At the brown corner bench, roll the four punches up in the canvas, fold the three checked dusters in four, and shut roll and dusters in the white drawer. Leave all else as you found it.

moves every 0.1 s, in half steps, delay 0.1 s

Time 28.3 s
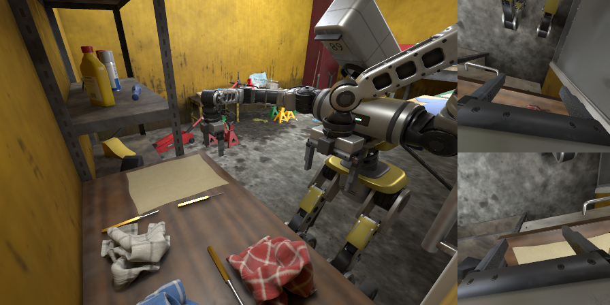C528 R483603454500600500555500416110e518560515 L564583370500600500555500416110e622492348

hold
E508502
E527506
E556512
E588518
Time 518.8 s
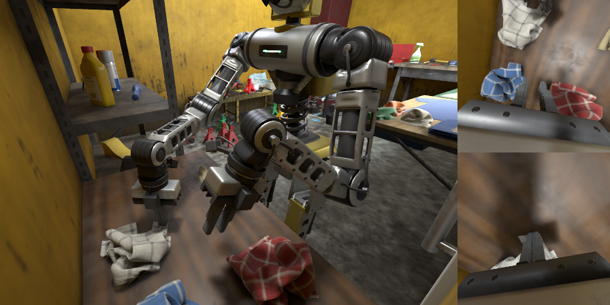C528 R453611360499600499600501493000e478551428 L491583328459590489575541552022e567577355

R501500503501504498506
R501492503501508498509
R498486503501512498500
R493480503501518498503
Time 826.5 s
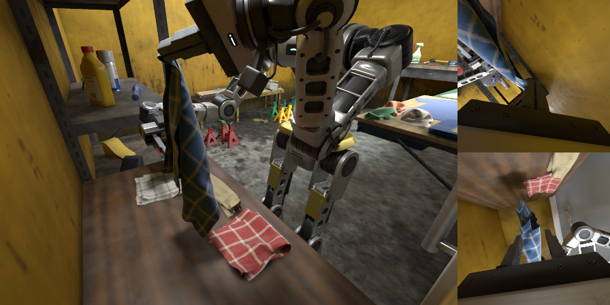C528 R465567380555528421582500558045e494560463 L476503340410524536459423450002e546547359

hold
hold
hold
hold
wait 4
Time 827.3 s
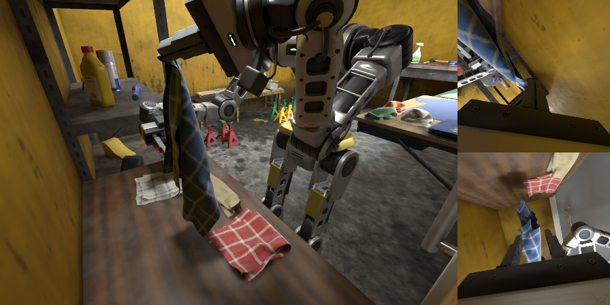C528 R465567380555528421582500558045e494560463 L476503340410524536459423450002e546547359

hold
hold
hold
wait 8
L500500500497502501500
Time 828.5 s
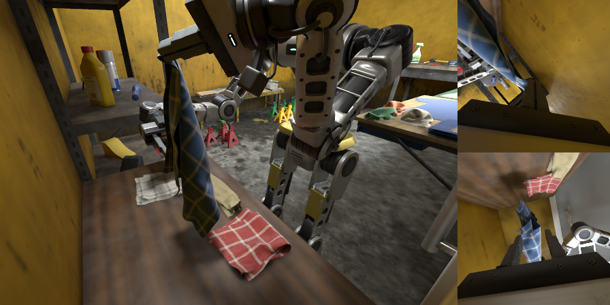C528 R465567380555528421582500558045e494560463 L476503340410524536459423450002e546547359

L500500500495502501500
L502500501489504503500
L502500501485506505500
L502500501485506505500
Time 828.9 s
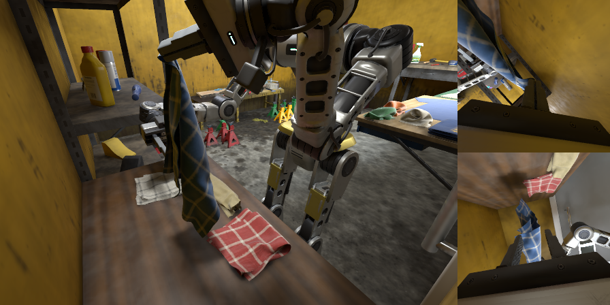C528 R465567380555528421582500558045e494560463 L476503340410525537460420456002e547547358

L502498501485506505500
L502498501484506507500
L502500501484506507500
L502500501485506505500
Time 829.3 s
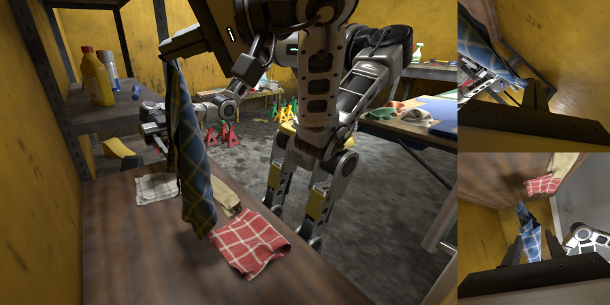C528 R465567380555528421582500558045e494560463 L476503340411526538462413469002e548547356

L500500500485506505500
L500500500484506504500
L502500501484506504500
L502500501484506507500
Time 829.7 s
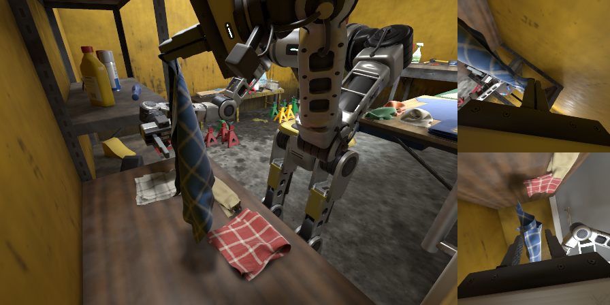C528 R465567380555528421582500558045e494560463 L477503340412527539463409480002e549546355

L502500501484508507500
L502500501485508505500
L502500501485506505500
L500500500485506505500
